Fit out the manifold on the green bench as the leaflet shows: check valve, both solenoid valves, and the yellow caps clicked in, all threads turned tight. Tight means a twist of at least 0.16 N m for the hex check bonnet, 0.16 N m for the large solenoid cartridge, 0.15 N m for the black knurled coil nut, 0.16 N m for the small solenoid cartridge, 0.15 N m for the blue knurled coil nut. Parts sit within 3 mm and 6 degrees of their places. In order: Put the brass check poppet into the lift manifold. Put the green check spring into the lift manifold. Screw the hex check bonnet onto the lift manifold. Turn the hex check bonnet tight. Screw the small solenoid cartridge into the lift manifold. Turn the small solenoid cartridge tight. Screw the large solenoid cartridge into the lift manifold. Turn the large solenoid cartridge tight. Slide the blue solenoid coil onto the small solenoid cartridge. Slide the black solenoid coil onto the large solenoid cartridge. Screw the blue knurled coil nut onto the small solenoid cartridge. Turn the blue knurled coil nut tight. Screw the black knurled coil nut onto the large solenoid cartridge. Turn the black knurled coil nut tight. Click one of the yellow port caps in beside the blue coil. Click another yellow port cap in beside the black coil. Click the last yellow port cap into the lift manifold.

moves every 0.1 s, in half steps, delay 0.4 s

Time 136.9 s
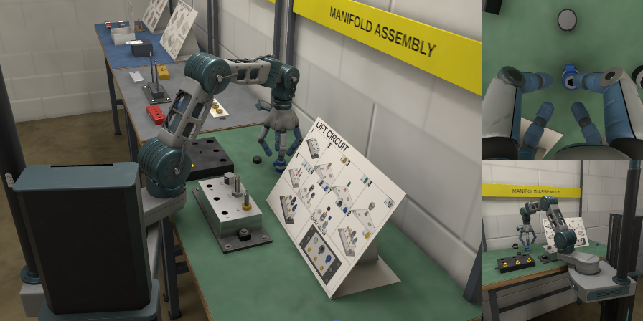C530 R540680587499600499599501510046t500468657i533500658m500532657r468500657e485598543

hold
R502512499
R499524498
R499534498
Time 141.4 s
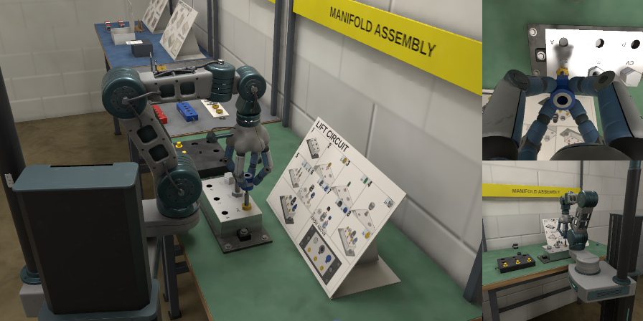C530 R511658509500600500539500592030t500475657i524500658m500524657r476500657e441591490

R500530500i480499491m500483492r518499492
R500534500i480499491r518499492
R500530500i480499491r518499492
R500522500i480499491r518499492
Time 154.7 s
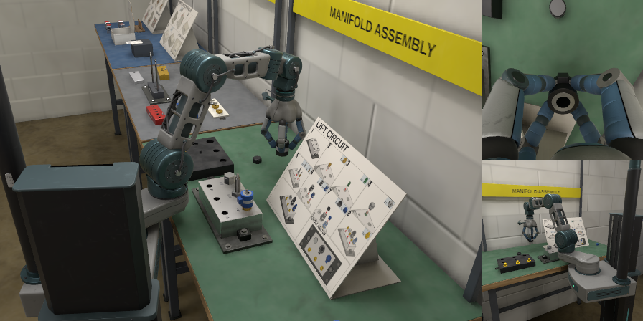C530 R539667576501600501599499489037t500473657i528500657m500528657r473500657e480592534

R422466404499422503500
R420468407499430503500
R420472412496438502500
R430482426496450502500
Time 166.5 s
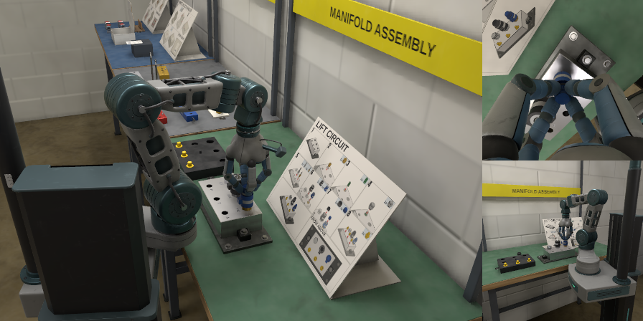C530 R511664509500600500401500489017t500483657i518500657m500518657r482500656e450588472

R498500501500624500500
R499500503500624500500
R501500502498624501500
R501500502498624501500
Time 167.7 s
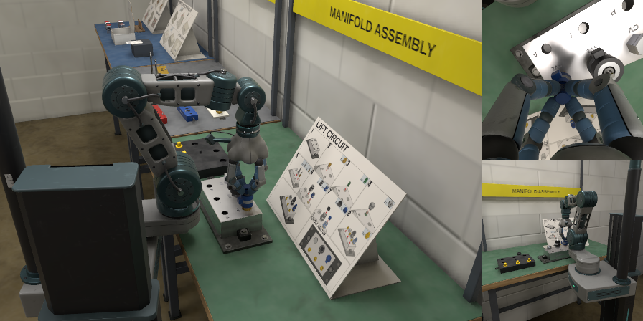C530 R511665509500600500585500553017t500483657i518500657m500518657r482500656e441591492

R501500502500622500500i469501480m501468479
R501500502500622500500m501468479
R501500502500624500500m501468479e501494531
R501500502500624500500t500520489m501468479
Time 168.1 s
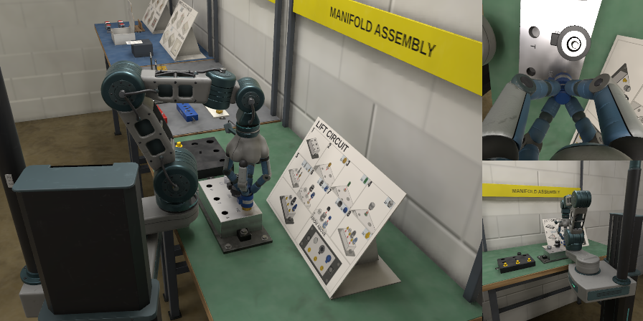C530 R511665509500600500594500466017t500483657i517500657m500518657r482500656e439591501

R501500502500624500500m501468479
R501500502500624500500i469501480m501468479
R501500502500622500500i469501480m501468479
R501500502500622500500t500511495i483500491m501483491r515500492
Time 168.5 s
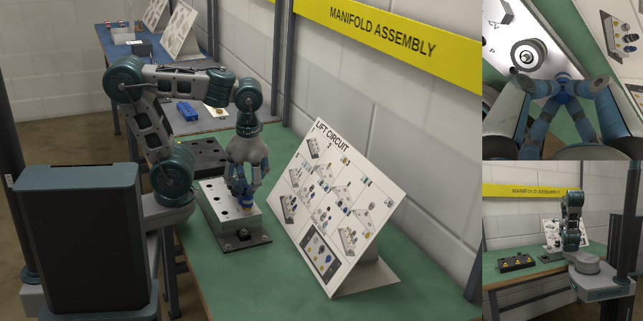C530 R511665509500600500533500405017t500483657i518500657m500518657r482500656e439590510

R501500502500624500500t500501500i499500500m500501500r499500500
R500500500500598500500t500498500i502500500m500502500r498500500
R500500500500548500500t500496500i504500500m500504500r496500500
R500500500500512500500t500493499i506500499m500506499r494500500
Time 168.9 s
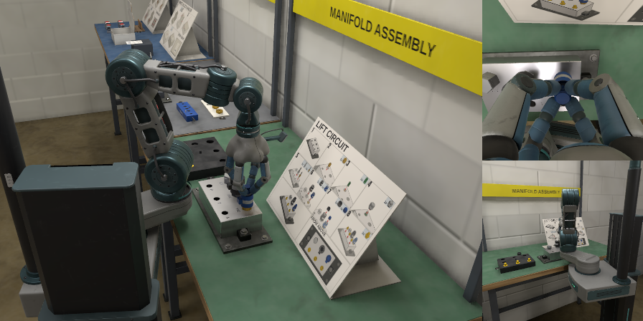C530 R511665509500600500446500416017t500483657i518500657m500518657r482500656e440588517

Rt500493500i507500500m500506500r493500501
Rt500496500i504500500m500504500r497500501
R500500500500492500500m500501500e500504491
R500500500500450500500
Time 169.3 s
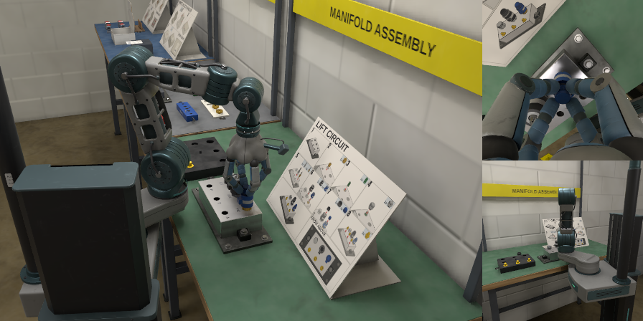C530 R511665509500600500406500466022t500480657i520500658m500521658r479500657e440588520

R500500500500404500500
R500500500500382500500
R500500500500378500500r499500500
R500500500500376500500e496506468
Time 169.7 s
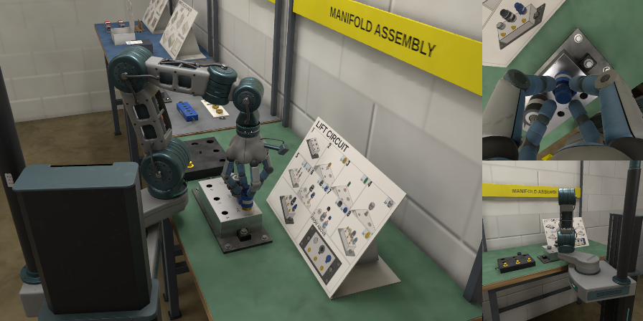C530 R511665509500600500406500465033t500474657i526500657m500526657r474500658e440588520

R500500500500376500500
R499500498500376500500
R500500500500376500500
R500498500500378500500e501504461
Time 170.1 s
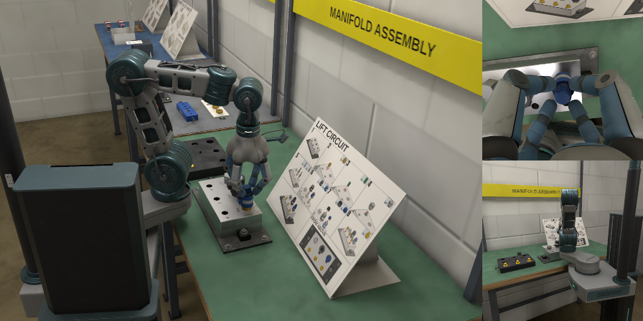C530 R511665509500600500457500410033t500474657i526500657m500526657r475500658e440589516

R500500500501378502500
R500500500501376502500
R500500500500376500500
R500500500500378500500
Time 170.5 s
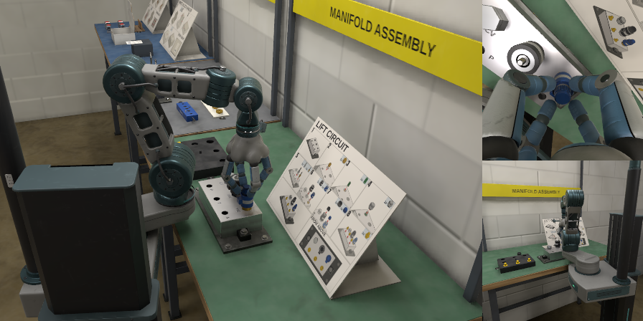C530 R511665509500600500545500411033t500474657i526500657m500526657r474500658e439590509

R500500500500378500500e508502452
R500500500500376500500
R499498498500376500500
R500498500500378500500
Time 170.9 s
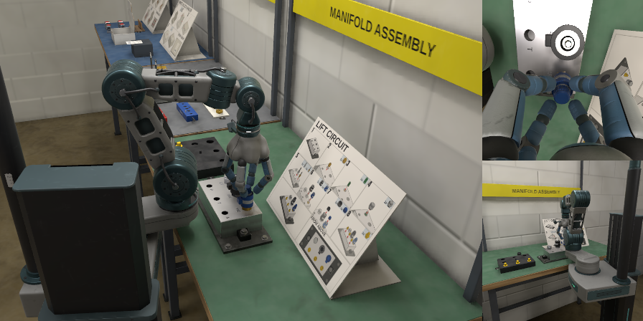C530 R511664509500600500598500479033t500474657i526500657m500526657r474500658e440591500

R501500502500378500500
R500500500500376500500
R500500500500376500500
R500500500500378500500
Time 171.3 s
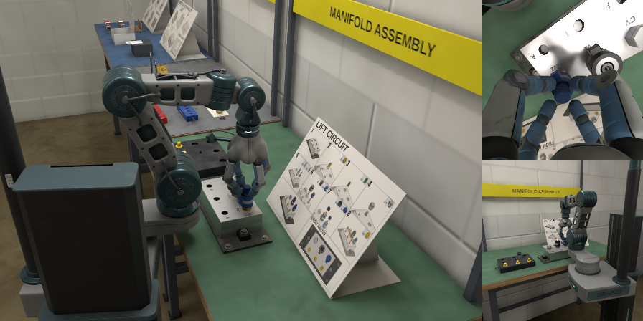C530 R511664509500600500577500564033t500474657i526500657m500526657r474500658e441591490

R500500500500378500500
R500500500500376500500
R500498500500376500500
R500498500500376500500
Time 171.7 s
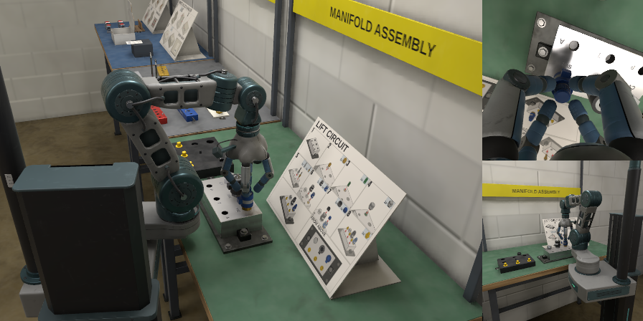C530 R511664509500600500499500600033t500474657i526500657m500526657r474500658e444590482

R499500498500378500500t500504500i495500500m500495500r505500500
R499500498500378500500
R500500500500386500500t500504500i495500500r505500500
R500500500500426500500t500504500i495500500m500495500r506500500
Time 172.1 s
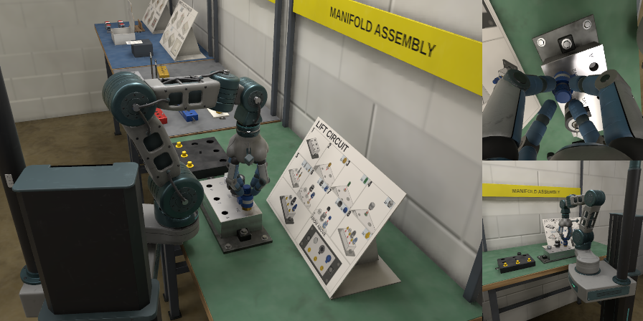C530 R511664509500600500421500561033t500474657i526500657m500526657r474500658e448589476

Rt500504500i495500500m500495500r505500500
R500500500502496499500t500504500i495500500m500495500r506500500
Rt500501500i498500499m500498499r503500499
R500500500500500500500t500508496i486500493m500487493r514500493
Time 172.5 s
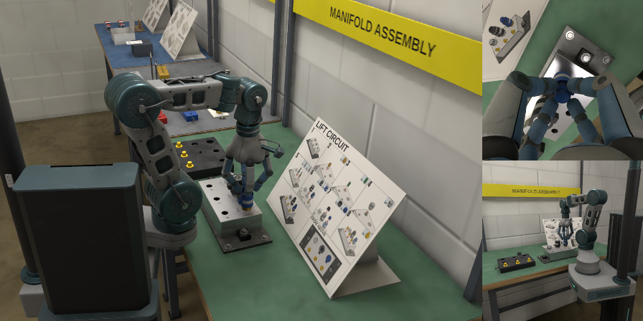C530 R511664509500600500402500479025t500478657i522500657m500522657r478500658e450588471

Rt500515491i475500485m500475485r526500484
Rt500520488i468500479m500468479r533500478
R500500500500528500500m500469480
R500498500500574500500
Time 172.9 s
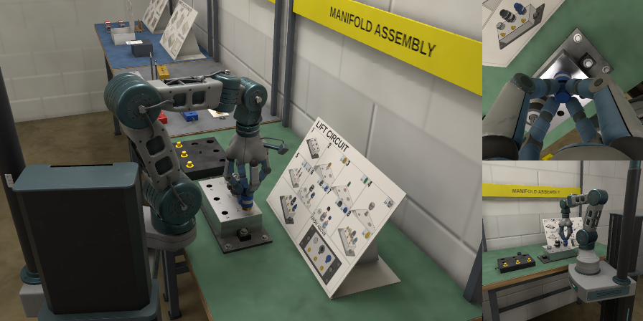C530 R511664509500600500406500466020t500480658i519500658m500520658r480500659e450588471

R500498500500610500500e492502511
R500498500500622500500
R500498500500624500500
R501498502500624500500
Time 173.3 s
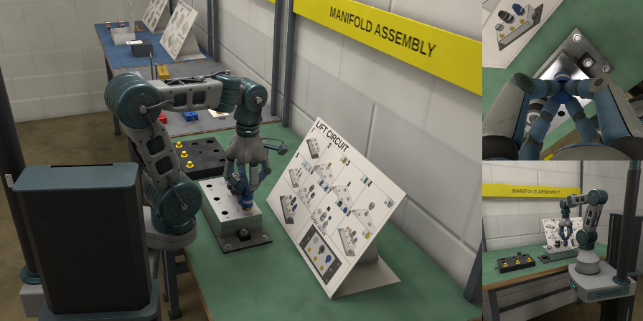C530 R511664509500600500404500473017t500482656i518500657m500518657r482500658e450588471

R501498502500624500500
R501498502500624500500
R501498502500624500500
R501498502500624500500
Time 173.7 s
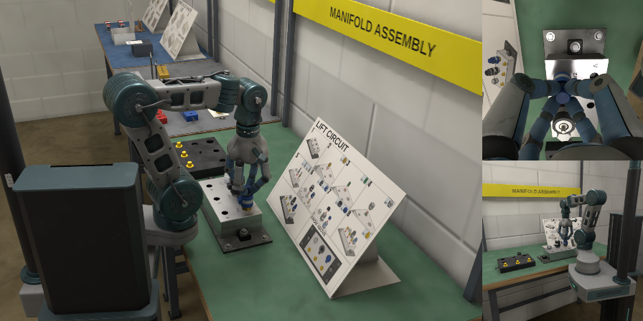C530 R511664509500600500415500553017t500482656i518500657m500518657r482500657e448589475

R501498502500622500500
R501498502500622500500
R501498502500624500500
R501498502501624502500
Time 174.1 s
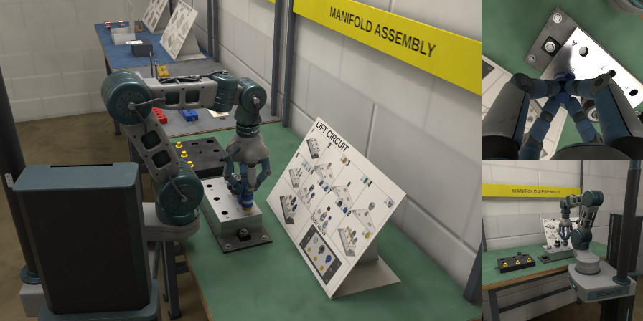C530 R511664509500600500489500599017t500482656i518500657m500518657r482500657e445590481

R501498502501624502500e493500541
R501498502500624500500
R500498500500624500500
R501498502500622500500
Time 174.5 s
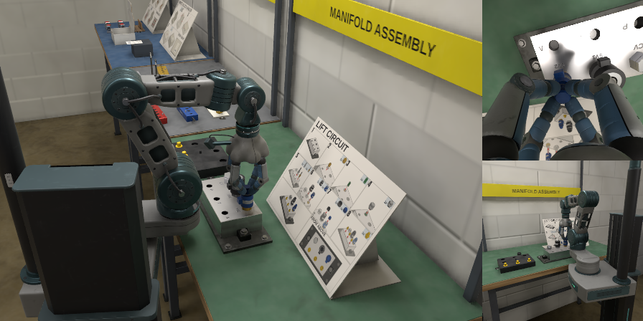C530 R511665509500600500571500570017t500482656i518500657m500518657r482500657e441591490

R501498502500622500500
R501498502500624500500
R500498500500624500500e499496535
R500498500500622500500
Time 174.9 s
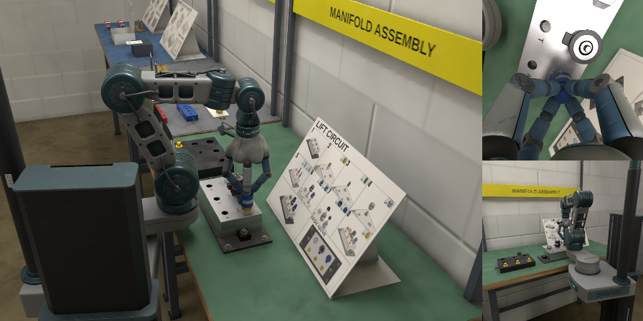C530 R511665509500600500599500488017t500482656i518500657m500518657r482500657e440591499

R500498500500622500500
R501498502500624500500
R501498502500624500500
R500498500500624500500t500517490
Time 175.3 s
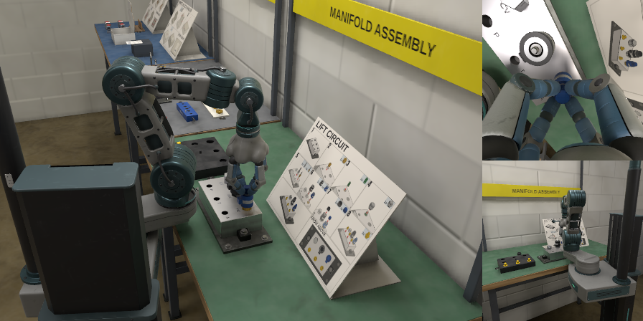C530 R511665509500600500553500415017t500482656i518500657m500518657r482500658e439590508

R500498500500624500500t500509495i483500491m500484491r517500490e502496520
R500498500500624500500t500501500i499500500m500501500r499500500
R500498500500596500500t500498500i502500500m500502500r498500500
R499500503498548501500t500496500i504500500m500504500r496500500
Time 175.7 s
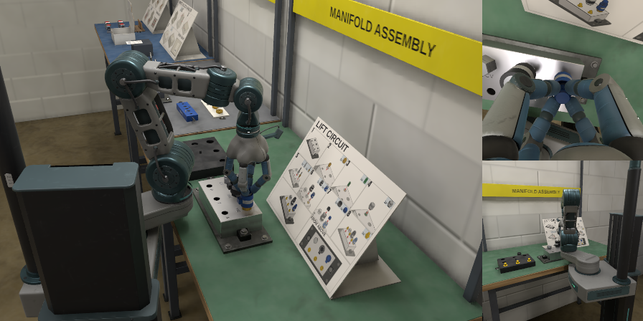C530 R511665509500600500466500406017t500482656i518500657m500518657r482500657e440589515

R498500501498514501500t500494500i506500500m500505500r493500500
R500500500t500493501i507500500m500506500
Rt500497501i504500500m500504500r496500500
R500500500500490500500t500499501
